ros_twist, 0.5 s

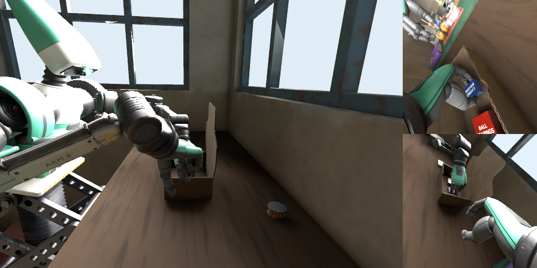R 495 -292 135, 7 15 -99, 49 85 17, 40, tips 15 19 124, 23 74 125, 6 75 125, -10 40 66, -21 39 60. L 516 -76 25, 25 -1 -97, 3 100 0, 35, tips 15 -19 124, 24 -69 125, 6 -68 125, -10 -43 56, -22 -42 51. Base. Camera 509 -704 360, 8 96 -25, 100 -8 2

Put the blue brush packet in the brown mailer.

right_twist: {linear: {x: 0.000, y: 0.000, z: 0.000}, angular: {x: 0.00, y: 0.00, z: 0.00}}
right_gripper: {position: 0.041}
right_thumb: {thumb_x: 0.000, thumb_y: 0.000, thumb_z: 0.000}
right_index: {index_x: 0.000, index_y: 0.000, index_z: 0.000}
right_middle: {middle_x: 0.000, middle_y: 0.000, middle_z: 0.000}
right_ring: {ring_x: 0.000, ring_y: 0.000, ring_z: 0.000}
right_little: {little_x: 0.000, little_y: 0.000, little_z: 0.000}
left_twist: {linear: {x: -0.001, y: 0.000, z: -0.001}, angular: {x: 0.00, y: 0.00, z: 0.00}}
left_gripper: {position: 0.020}
left_thumb: {thumb_x: -0.002, thumb_y: 0.023, thumb_z: 0.004}
left_index: {index_x: 0.001, index_y: -0.009, index_z: 0.002}
left_middle: {middle_x: 0.000, middle_y: -0.009, middle_z: 0.003}
left_ring: {ring_x: 0.000, ring_y: 0.000, ring_z: 0.000}
left_little: {little_x: 0.000, little_y: 0.000, little_z: 0.000}
cmd_vel: {linear: {x: 0.000, y: 0.000}, angular: {z: 0.000}}
